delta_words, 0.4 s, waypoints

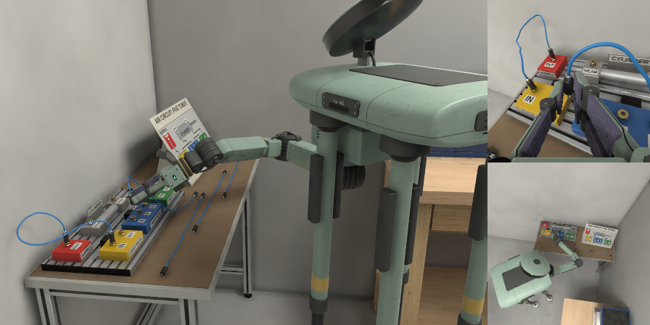R -321 520 1193, -84 44 -31, -26 18 95, 13. Base. Camera 1462, -1 33 94, 100 2 0

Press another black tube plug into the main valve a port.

R left 10 down 17 away 28 tipaway 7 ccw 10 tipleft 9 close 13
